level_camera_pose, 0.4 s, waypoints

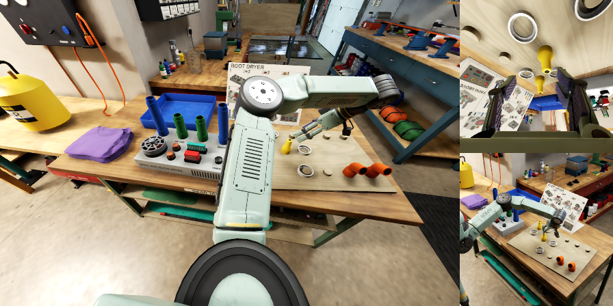R 299 389 499, -45 82 35, -62 0 -79, 73. Base. Camera 518, 0 72 69, 100 0 0
R575597375455582535438500421073 B500500500

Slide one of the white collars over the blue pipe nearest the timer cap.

R586611374454580539435500424073 B501500500
